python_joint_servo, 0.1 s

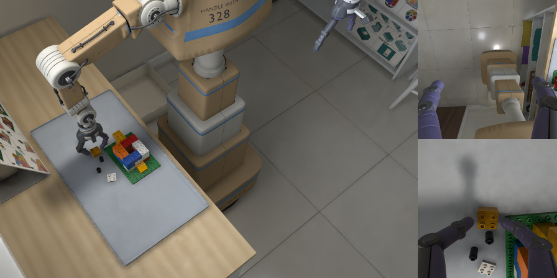R joints 7 83 -105 97 8 -14 5, -6 -530 36, 0 1 -100, 10 100 1, 39, tips 0 -28 146, 0 28 146. L joints 139 7 -113 82 -84 49 -113, 383 143 538, 0 0 -100, 0 -100 0, 126, tips 0 75 146, 0 -74 147. Torso joints 627. Base. Camera 878 -799 1458, -39 38 -84, 62 78 6
right.servo_j([0.125, 1.450, -1.836, 1.696, 0.146, -0.240, 0.095])
right.gripper.move(0.039)
right.move_thumb(0.000, -0.028, 0.146)
right.move_index(0.000, 0.028, 0.146)
left.servo_j([2.421, 0.131, -1.980, 1.435, -1.460, 0.863, -1.969])
left.gripper.move(0.126)
left.move_thumb(0.000, 0.075, 0.146)
left.move_index(0.000, -0.074, 0.147)
torso.move(0.627)
base.move(0.000, 0.000, 0.000)

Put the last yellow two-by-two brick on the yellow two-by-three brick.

right.servo_j([0.120, 1.417, -1.834, 1.657, 0.147, -0.236, 0.107])
right.gripper.move(0.034)
right.move_thumb(0.000, -0.024, 0.146)
right.move_index(0.000, 0.023, 0.146)
